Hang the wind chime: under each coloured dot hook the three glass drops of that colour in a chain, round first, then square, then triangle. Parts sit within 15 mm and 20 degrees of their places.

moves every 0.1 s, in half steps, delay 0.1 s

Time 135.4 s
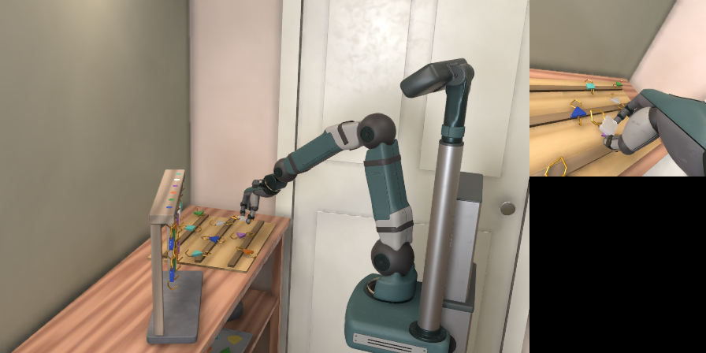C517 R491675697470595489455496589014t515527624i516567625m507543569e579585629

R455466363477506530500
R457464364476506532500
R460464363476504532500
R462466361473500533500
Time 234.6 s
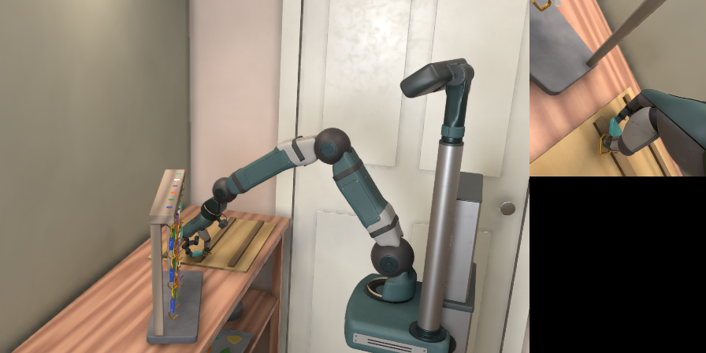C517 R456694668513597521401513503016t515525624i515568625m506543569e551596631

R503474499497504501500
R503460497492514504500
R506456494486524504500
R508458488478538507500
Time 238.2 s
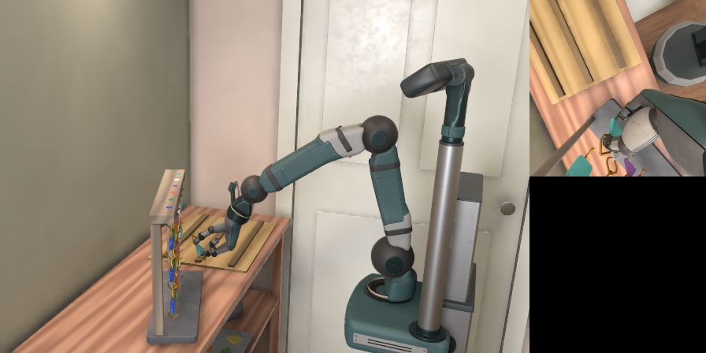C517 R462672631409540494538591518015t515525624i515568625m506543569e577584617

R478506501503496503500
R478510501502498505500
R480512502501500509500
R483514500500502513500
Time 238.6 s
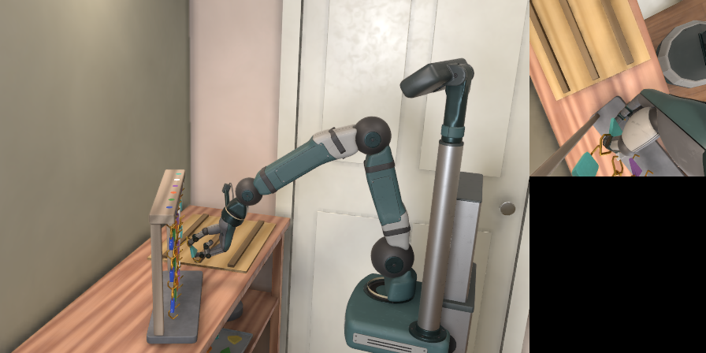C517 R458674631408538492536591520015t515525624i515568625m506543569e573585617

R485516499498504518500
R486516497496506522500
R486516497496506522500
R486516497496504522500
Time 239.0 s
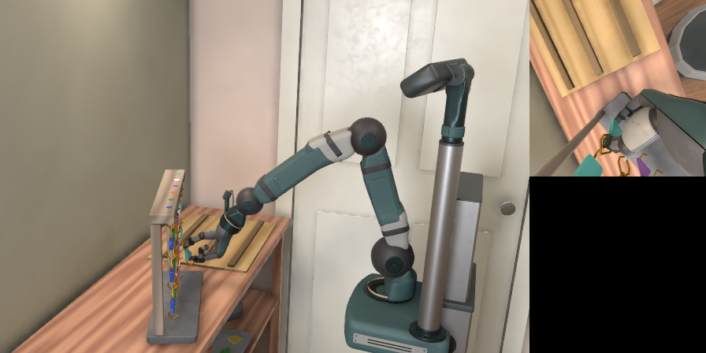C517 R454677631403525495524595518015t515525624i515568625m506543569e570586617

R491512497498504518500
R494508498497502514500
R498504499499502508500
R500502500
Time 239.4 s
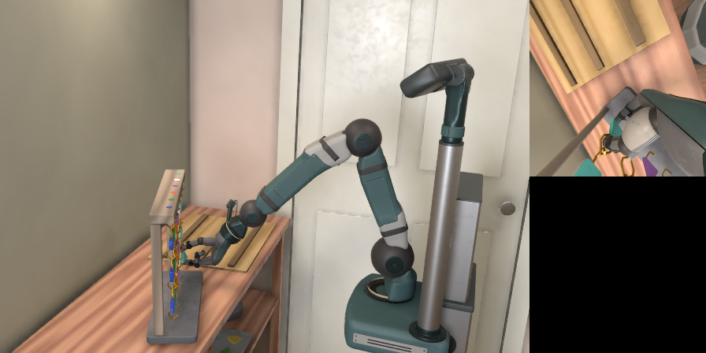C517 R452679631401514497513598516015t515525624i515568625m506543569e567587617

R500500500500500500500
hold
R500500500m500500499
Rt500501500i500499500
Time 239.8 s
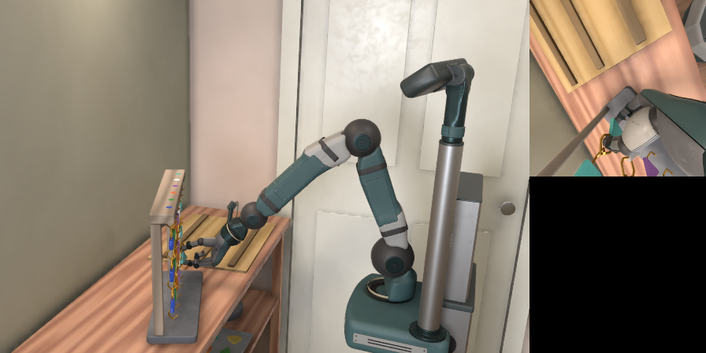C517 R452679631401513497512598516015t515525624i515568625m506543569e567587617

Rt500499500i500501500m500500501
Rt500496500i500503500m500500501
Rt500497500i500503500
hold
R502498501
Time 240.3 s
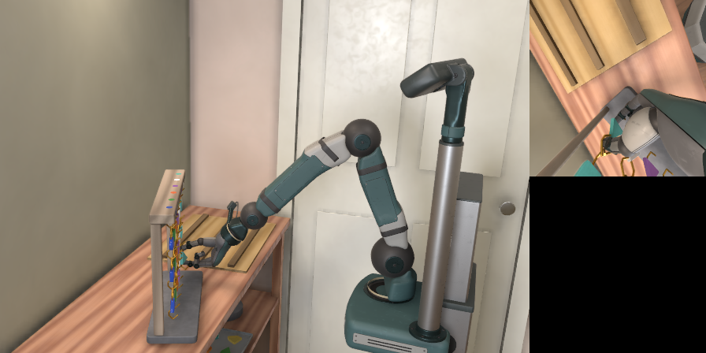C517 R452679631401513497512598516020t515523624i515571625m506543569e567587617

R508496501
R519492500
R534490501
R547490504500502500500
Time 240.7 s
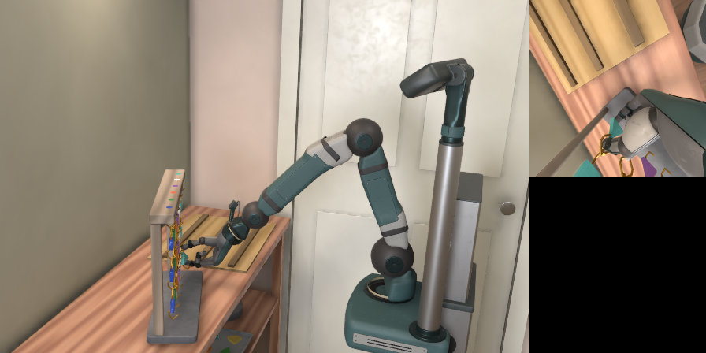C517 R454678631401513497513598516020t515522624i515572626m506543569e571586617

R560498504
R564506504500502500500m500500501
R554508504500502500500m500500503
R537506503m500500502
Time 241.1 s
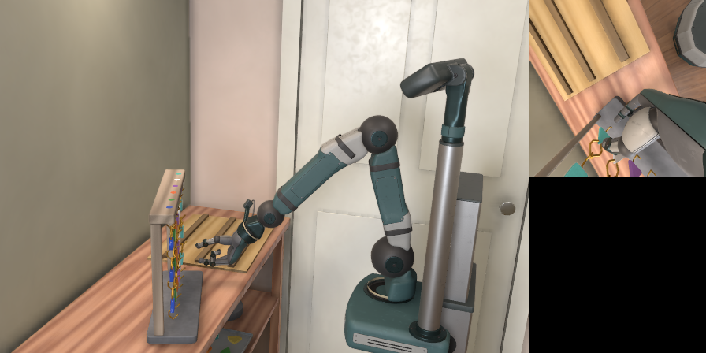C517 R465677631401513498513598516020t515522624i515572626m506543570e579584616

Rm500500502
Rm500500502
R499500502
R502500501m500501502
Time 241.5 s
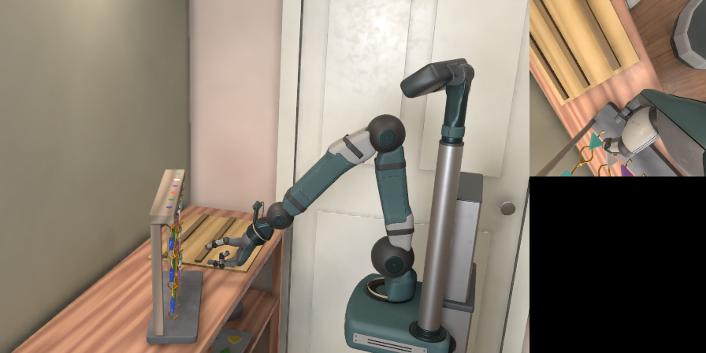C517 R470678632401513499513598516021t515522624i515572626m506543572e582584616

hold
R501498503t500492500i500508500
R507496509499502496500t500480500i500520500
R519492517499506491500t500473500i500527500
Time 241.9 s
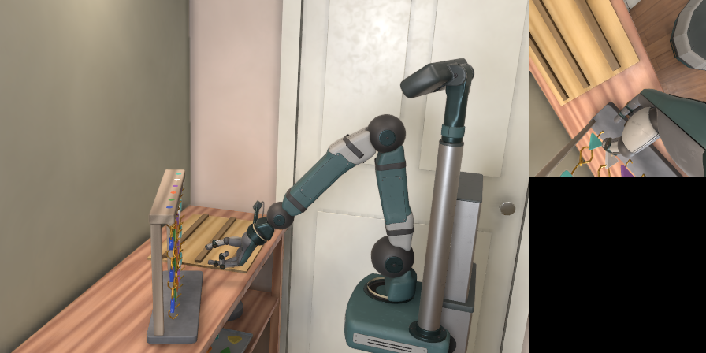C517 R470678632401513499513598516023t515521624i515573626m506544574e583584616

R532488528497508484500t500476500i500523499
R542484536497510480500t500482498i500516497
R550480545496514475500
R553478548494514475500
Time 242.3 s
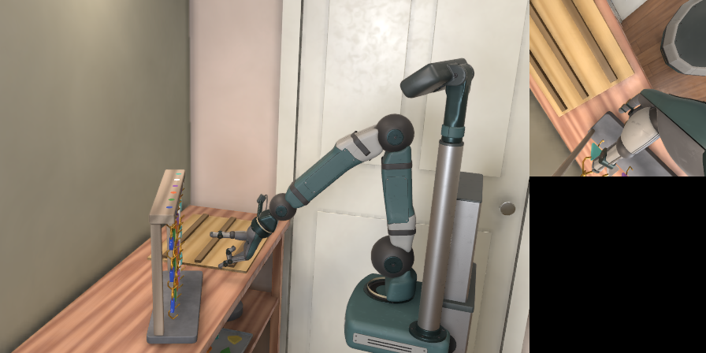C517 R476676637403523504523596513067t515492624i515602625m506544574e589583616

R545480546495514477500
R537484539496512482500
R524490528496508486500
R515494518498506493500
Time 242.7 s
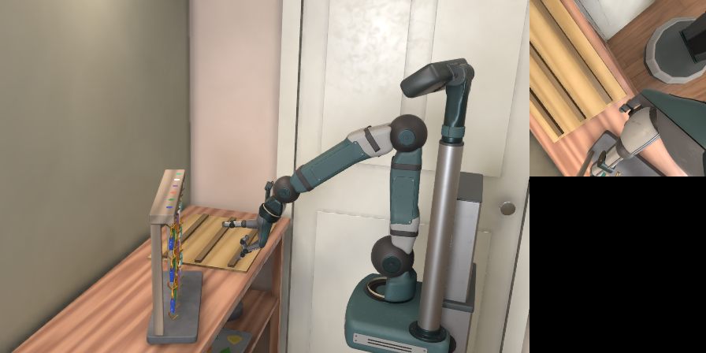C517 R486673646408538511539592507071t515488623i515603625m506544574e596583614

R507498509
hold
R501500503501500498500
hold
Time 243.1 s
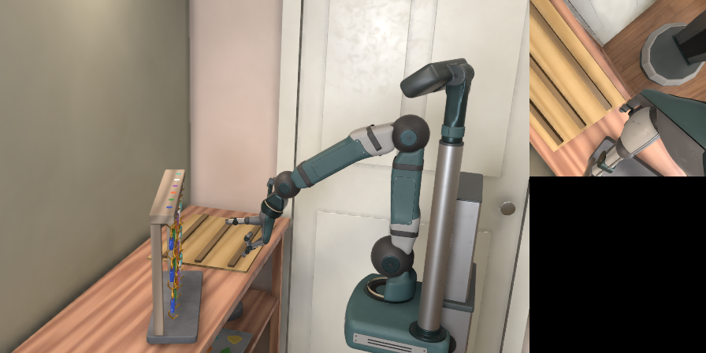C517 R488672648410541513542591505071t515488623i515603625m506544574e597583614

R500500500500500500500
hold
hold
hold
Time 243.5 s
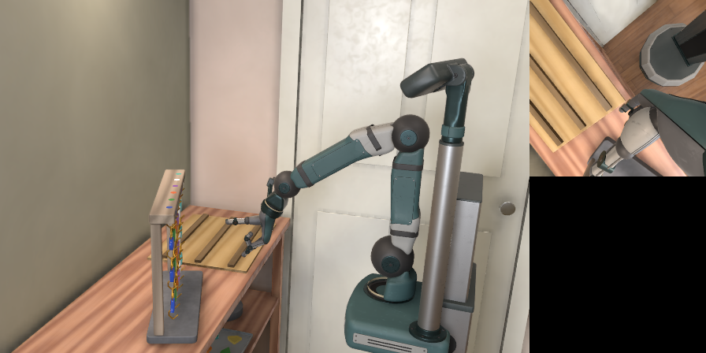C517 R488672648410541513542590505071t515488623i515603625m506544574e597583614

hold
hold
hold
hold
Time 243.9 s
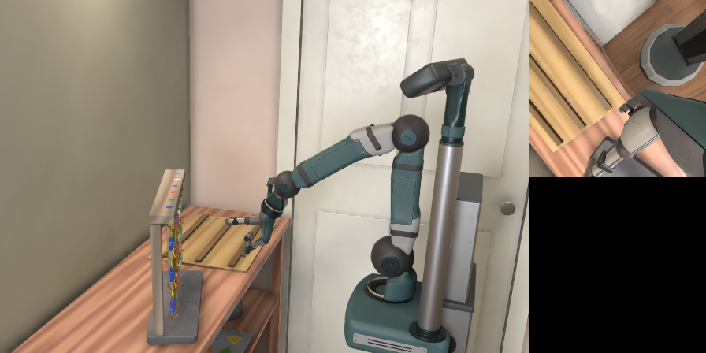C517 R488672648410541513542590505071t515488623i515603625m506544574e597583614

hold
hold
hold
hold
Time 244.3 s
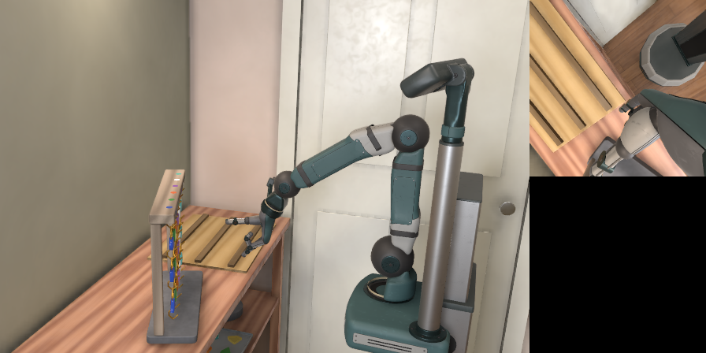C517 R488672648410541513542590505071t515488623i515603625m506544574e597583614

done
